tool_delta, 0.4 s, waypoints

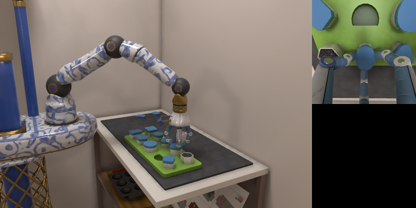R 96 473 1059, -1 100 -1, 5 1 100, 43, tips 0 -27 146, 29 16 147, -24 14 146. Base. Camera 542, 0 27 96, 100 0 0

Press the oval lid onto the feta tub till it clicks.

R500500504500500500485t500516493i480485491m517489492 B500500500
